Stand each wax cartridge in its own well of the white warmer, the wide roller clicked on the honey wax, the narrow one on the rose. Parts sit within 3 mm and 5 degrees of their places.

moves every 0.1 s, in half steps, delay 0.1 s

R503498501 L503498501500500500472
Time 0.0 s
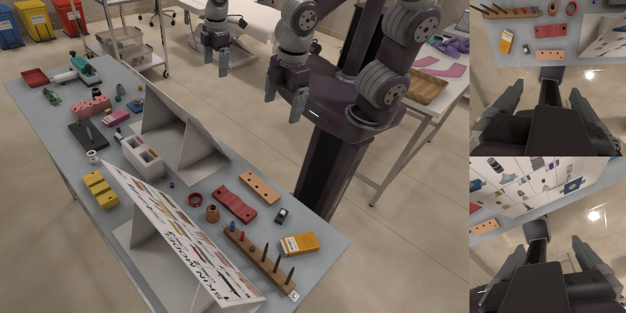C544 R484614471499600500449500586094e535516493 L532606400501600500448501585094e589513416

L503506493
L507518481500502500500
L513534464500506500500
L517548447500508500500
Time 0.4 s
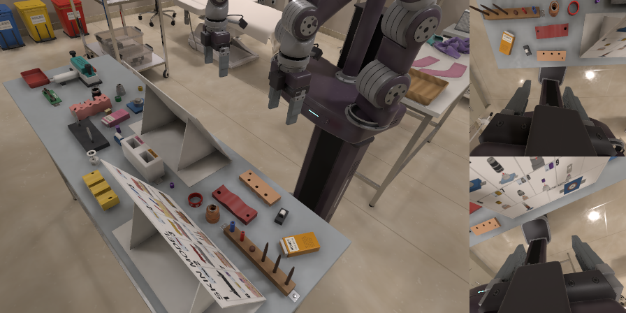C544 R484614471499600500449500586094e535516493 L532609398501600500449500586066e588513416

L520564434498510501500
L522574425498512501500
L524580424498512501500
L526584423498512501500
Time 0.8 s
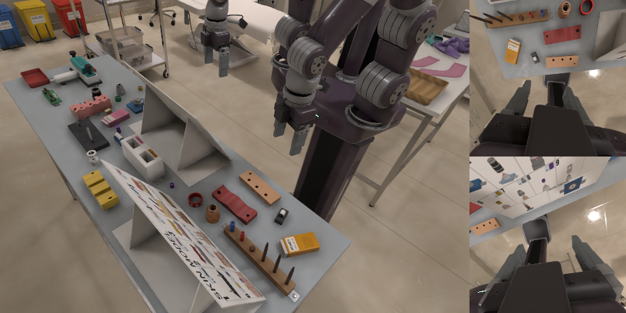C544 R484614471499600500449500586094e535516493 L537623384501600501456499590066e580516409

L526584423498512501500
L524584424496512500500
L524586427496512500500
L523588430496512500500
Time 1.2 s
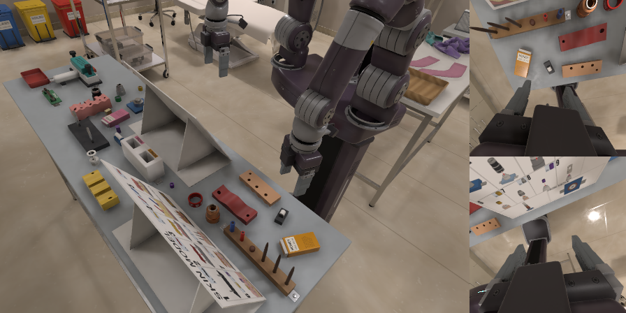C544 R484614471499600500449500586094e535516493 L542642367500600501465499594066e570524394

L525590433498510501500
L523588437498510501500
L519578446496510500500
L515566456496508500500
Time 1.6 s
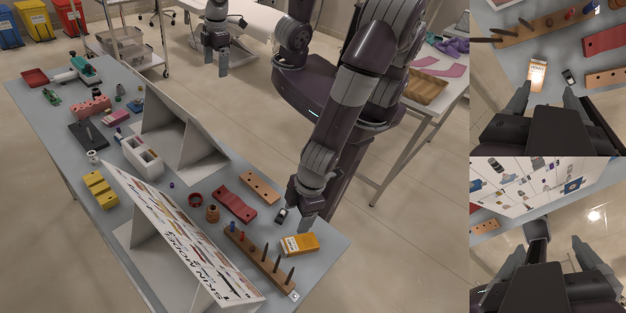C544 R484614471499600500449500586094e535516493 L546661354500600502472498596066e564538376

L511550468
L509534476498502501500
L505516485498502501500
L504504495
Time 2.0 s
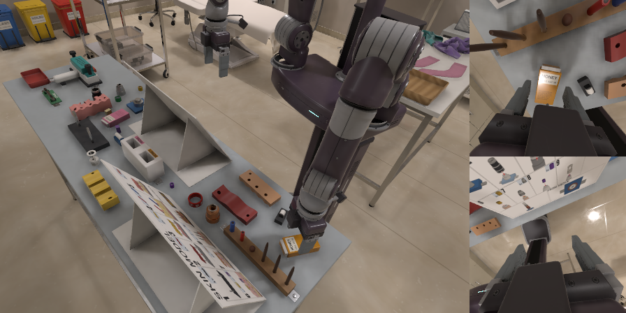C544 R484614471499600500449500586094e535515494 L549671347500600501475499597066e563548367

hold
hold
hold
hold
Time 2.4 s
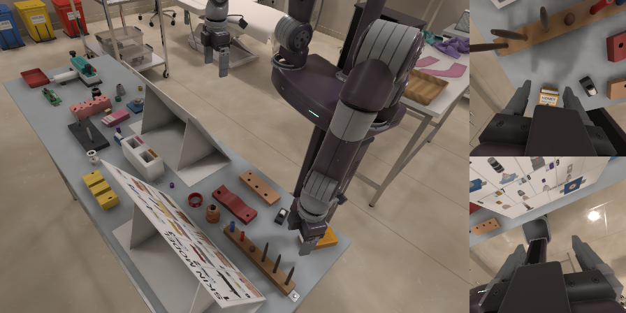C544 R484614471499600500449500586094e535515493 L549672347500600500475500597066e563549367

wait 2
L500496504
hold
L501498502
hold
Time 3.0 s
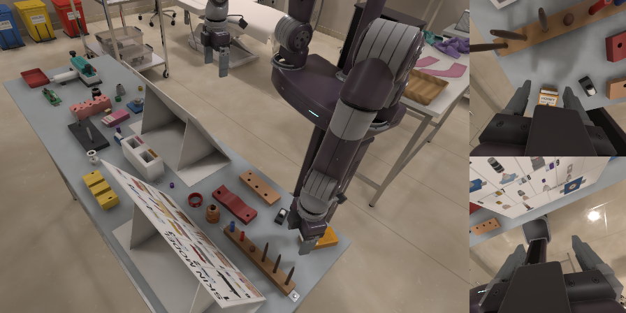C544 R484614471499600500449500586094e535515493 L549671347500600500475500597066e563548367

L501496502
L501486502
L501476502
L502466503
L501460502
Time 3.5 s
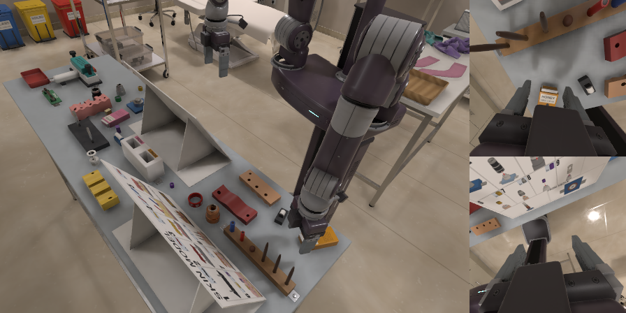C544 R484614471499600500449500586094e535515493 L549669347500600500475500597066e563547368

L501466502
L501478502
L501488502
hold
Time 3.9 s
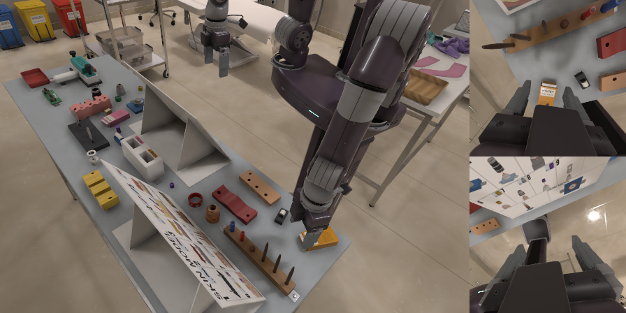C544 R484614471499600500449500586094e535516493 L549662347500600500475500597066e565541371

hold
hold
R501494502 L503492501
R501480502e500482500 L503480501e499480498
R501464502e499464498 L501464502e496464498
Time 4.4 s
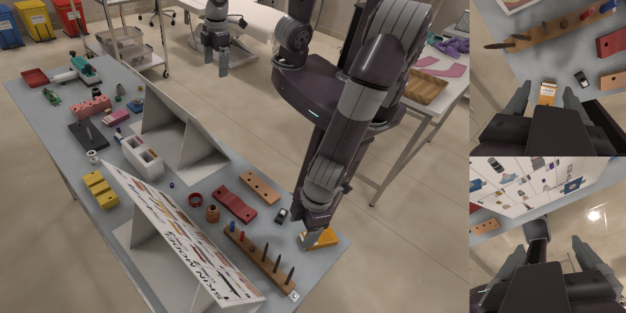C544 R484614471499600500449500586094e535515494 L549661347500600500475500597066e566541371

R501456502e497454499 L501454502e497456499
R502456503e497456499 L501456502e497458499
R502464503e497462499 L501464502e497466499
R501482502e497480499 L501482502e497482499
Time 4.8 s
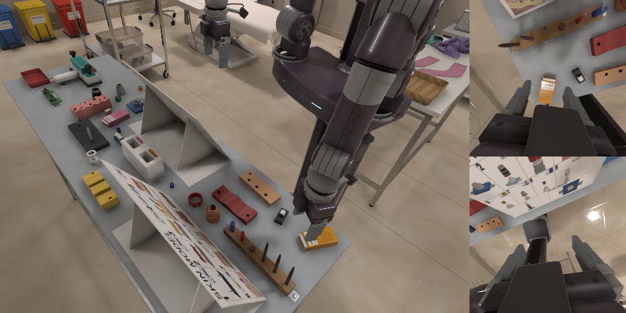C544 R484605471499600500449500586094e535507494 L549653347500600500475500597066e566532371

hold
hold
hold
hold
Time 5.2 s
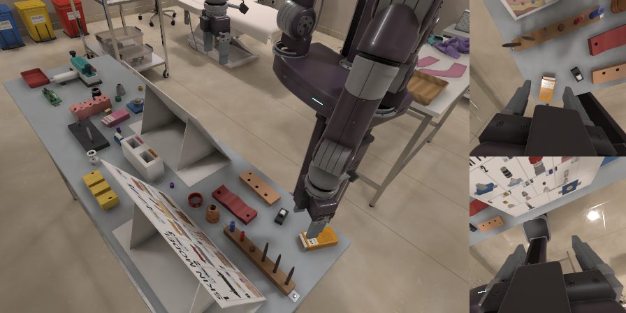C544 R484603471499600500449500586094e535504493 L549651347500600500475500597066e565530371

B501500502
B505500510
B511499522
B517499535
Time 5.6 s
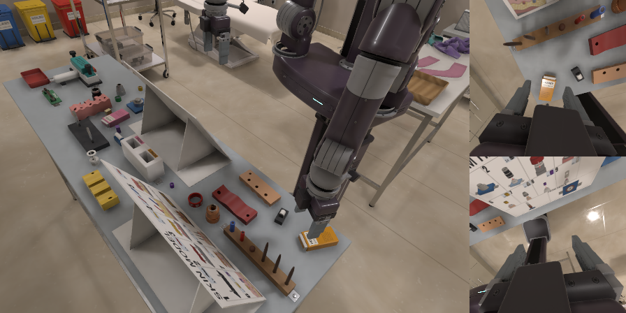C544 R483603470499600500448500585094e534504492 L550651346500600500474500597066e566530370

R496500498 L496500498 B522499547
B527500557
B531500565
B534500571
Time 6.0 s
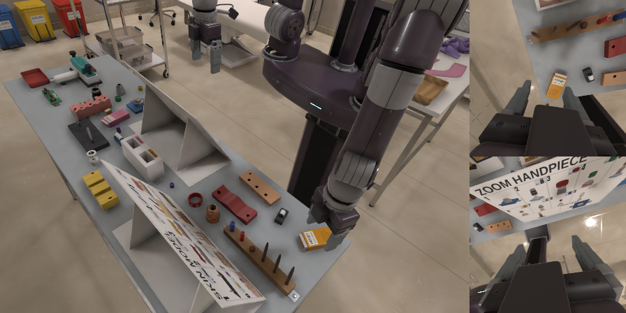C544 R476603451499600500437500577094e523504480 L558651337500600500462500592066e571530364

B536499575
B537500576
B536500575
B534500571
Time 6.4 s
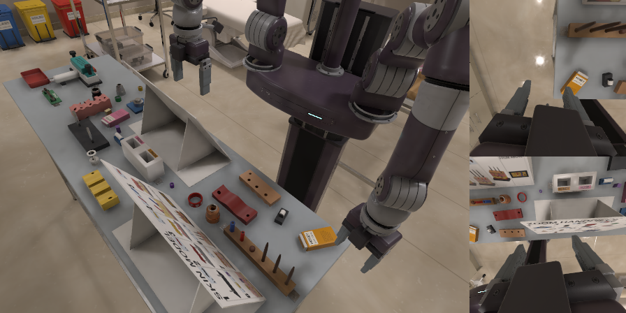C544 R469603418500600500421500562094e509504457 L575651326500600500442500582066e582530354

B531499565
B527499557
B522499547
B517500535
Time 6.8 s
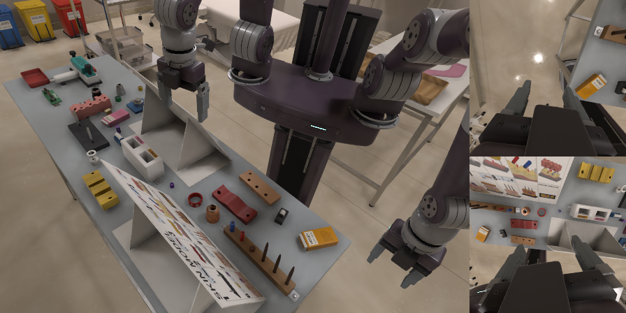C544 R470603388500600500411500545094e502504435 L591651318500600500427499569066e593530348

B511500522
hold
hold
hold
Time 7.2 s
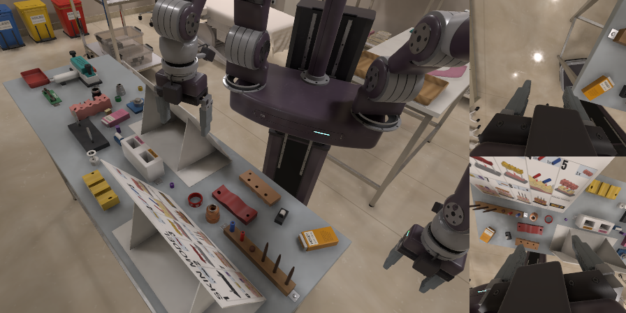C544 R472603377500600500408500538094e500504427 L598651316500600500422499563066e597530346

hold
hold
hold
hold
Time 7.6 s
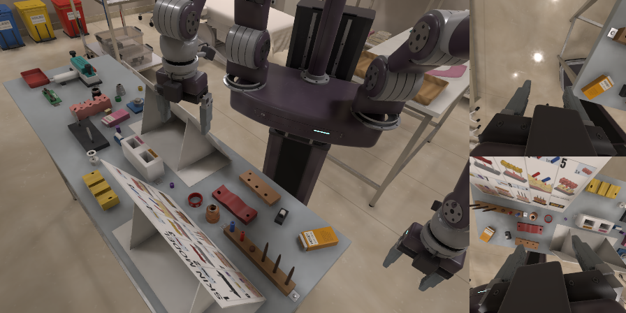C544 R472603378500600499408500538094e500504426 L598651317500600500423500563066e597530346

hold
hold
hold
R517510497501506497472
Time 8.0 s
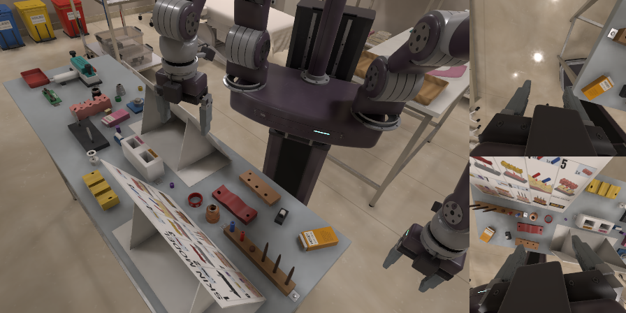C544 R472603378500600499408500538094e500504426 L598651317500600500423500563066e597530346

R537522492502512492500
R561536484504518488500
R581550479506524482500
R596560477506528480500
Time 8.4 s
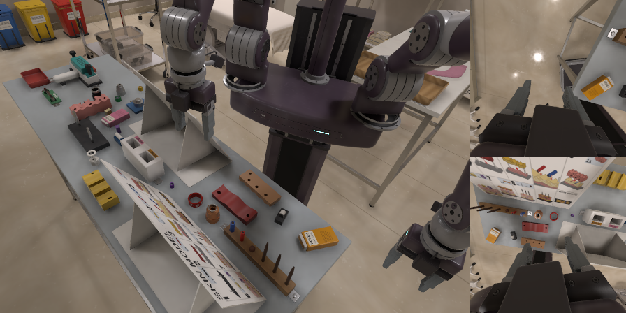C544 R479608375505600501411503546066e499506423 L598651317500600500423500563066e597530346

R604566474508530479500
R605568473510532478500
R603570473510530478500
R601572474513530478500
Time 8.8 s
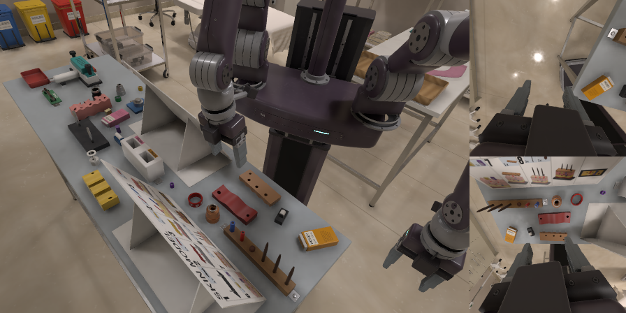C544 R501622369520598506425511565066e500512408 L598651317500600500423500563066e597530346

R601572474513530478500
R601572474513530478500
R601574474514530480500
R598576473515530479500
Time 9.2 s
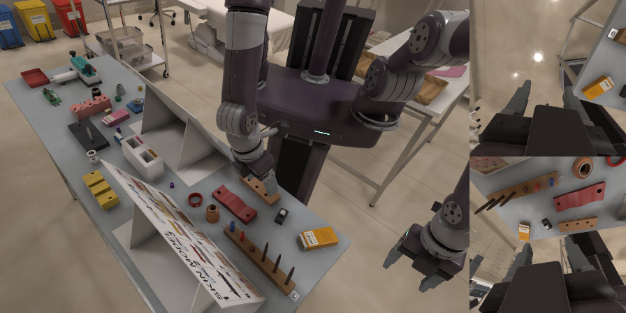C544 R523638363535593511442513581066e505524391 L598651316500600500423500563066e597530346

R596578472515528479500
R590580475516528481500
R586580476516526483500
R575570480514522484500
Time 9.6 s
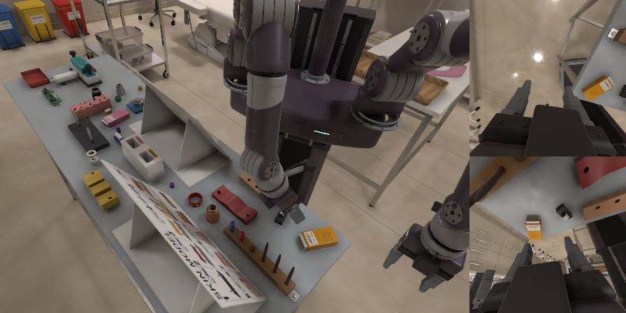C544 R544656357549586514462507592066e513543377 L598651316500600500423500563066e597530346

R562560483511518487500
R546542486506512491500
R530524491503508493500
R515510498
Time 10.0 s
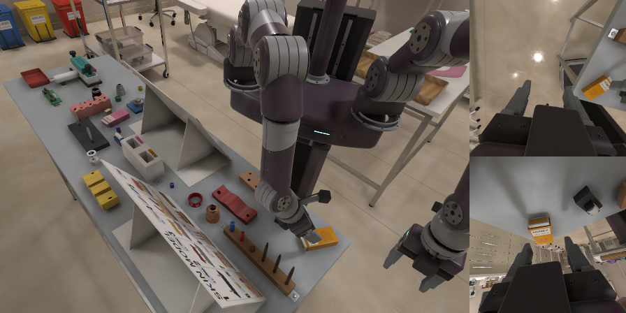C544 R558669353558580516473500596066e520559370 L598651316500600500423500563066e597530346

hold
hold
hold
hold
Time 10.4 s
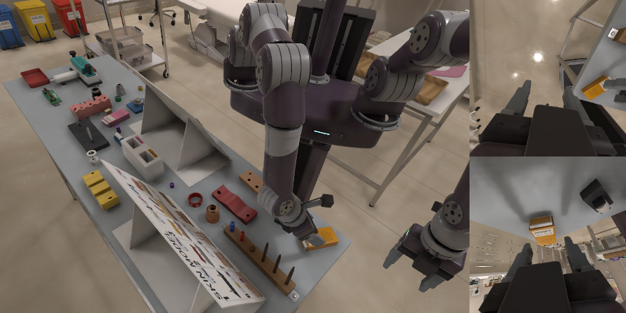C544 R560671353560579515475500597066e521561370 L598651317500600500423500563066e597530346

hold
hold
R498498504
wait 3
R501504502
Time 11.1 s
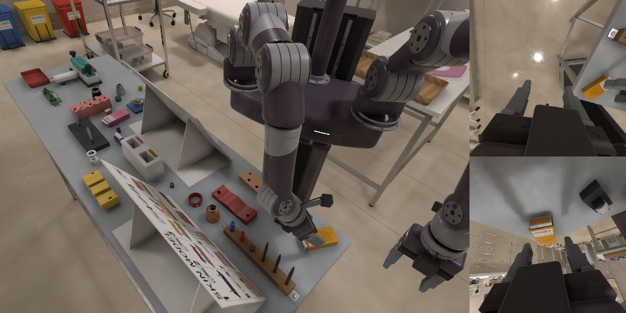C544 R560671353560579515475500597066e520561370 L598651316500600500423500563066e597530346

R500514500500498500500
R500524500
R500530500500498500500
R498530501
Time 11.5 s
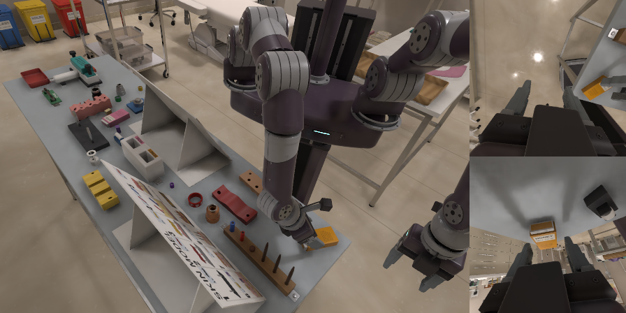C544 R560675353560579516474500597066e521564369 L598651316500600500423500563066e597530346

R498526501
R499520503
R499514503
hold
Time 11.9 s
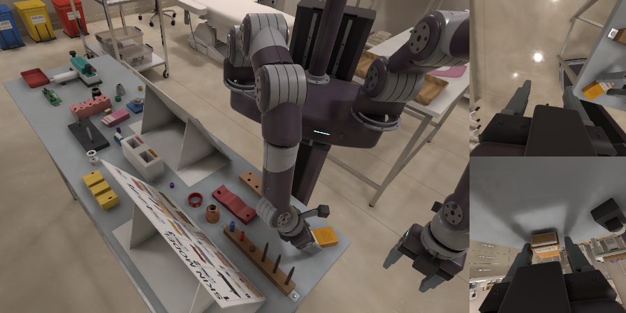C544 R560680352559579517474500596066e521570368 L598651316500600500423500563066e597530346

hold
hold
hold
R499486503
R499474503
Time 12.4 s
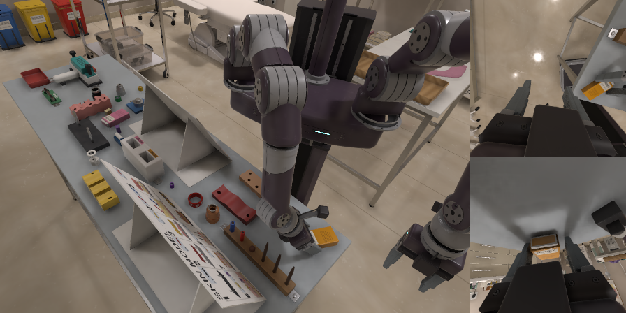C544 R560681352559579516474500597066e521571368 L598651316500600500423500563066e597530346

R498464504
R498458504
R499464503
R499474503500502500500
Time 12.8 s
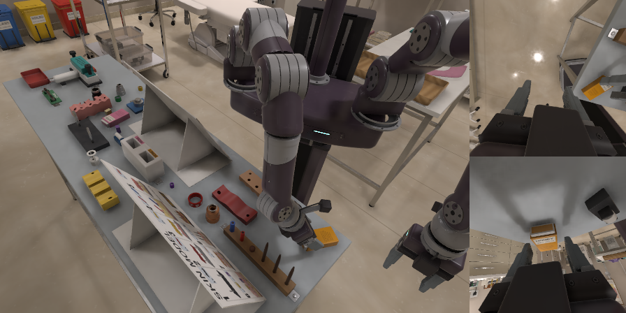C544 R560674352559579516474500597066e521564369 L598651316500600500423500563066e597530346

R500486504
hold
hold
hold
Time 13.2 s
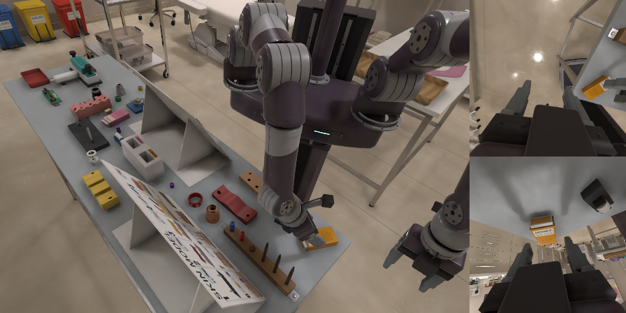C544 R560671353560579515475500597066e521561370 L598651316500600500423500563066e597530346

R497506502
R497514502500498500500
R498524501
R500530500500498500500
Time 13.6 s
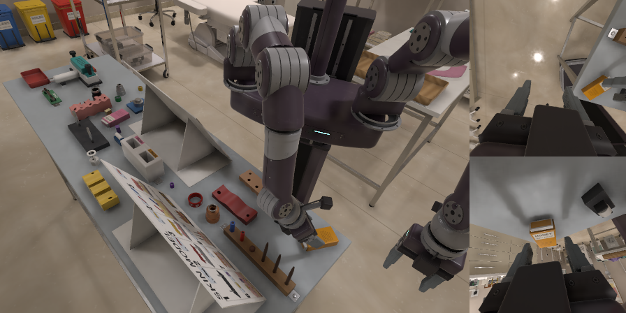C544 R560673352559579516474500597066e520563369 L598651317500600500423500563066e597530346

R499530503
R499528503
R499522503
R499512503
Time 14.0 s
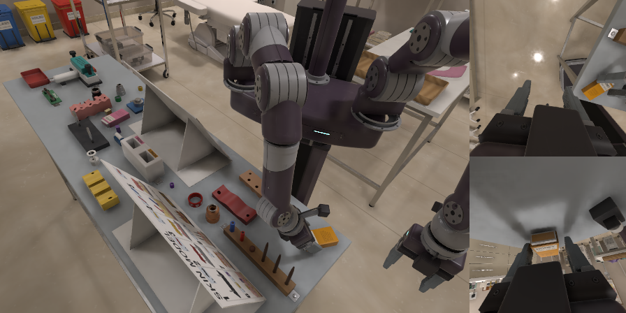C544 R560680352559579517473499596066e521569368 L598651316500600500423500563066e597530346

hold
R498500501
hold
hold
R499486503
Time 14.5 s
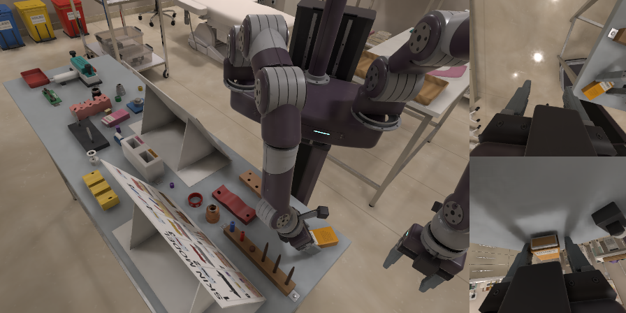C544 R560681352559579517474499596066e521571368 L598651316500600500423500563066e597530346

R499474503
R499462503
R499458505
R499464505
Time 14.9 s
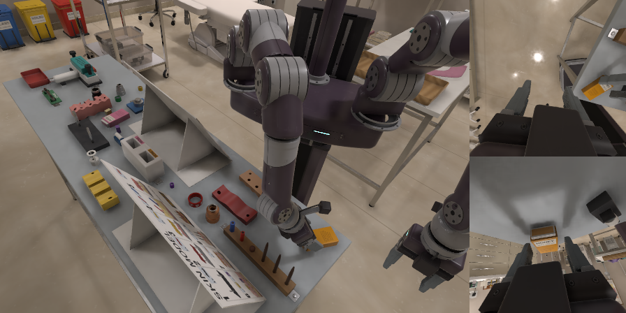C544 R560675352559579516474500596066e521566369 L598651316500600500423500563066e597530346

R499476503500502500500
R499488503
R499494503
hold
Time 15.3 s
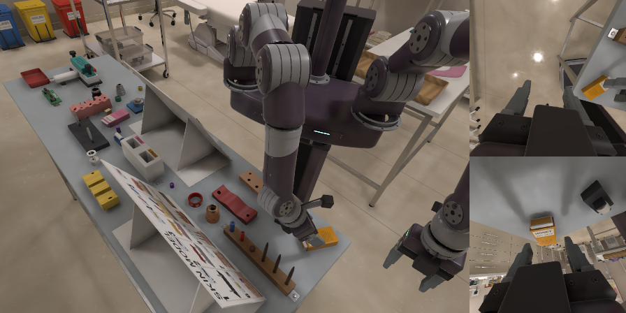C544 R560671353559579516475500597066e521561370 L598651316500600500423500563066e597530346

hold
R499506503
R499514503
R498522501499500498500
R498528501499498498500
